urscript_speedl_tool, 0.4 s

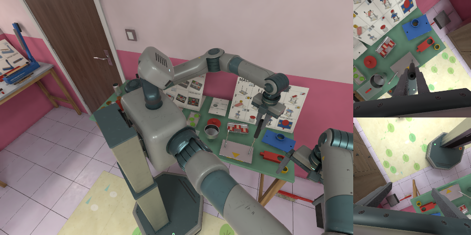R 391 670 267, 0 100 0, -56 0 83, 128. L 370 702 583, 6 100 4, 62 0 -79, 20. Base. Camera 987, -5 73 69, 100 7 0

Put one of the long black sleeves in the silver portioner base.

speedl(in_tool([0.000, 0.000, 0.000, 0.00, 0.00, 0.00]), a=5) # right
rq_move(0) # right
speedl(in_tool([-0.001, 0.002, 0.027, 0.00, 0.00, 0.00]), a=5) # left
rq_move(255) # left
set_base([0.000, 0.000, 0.000])
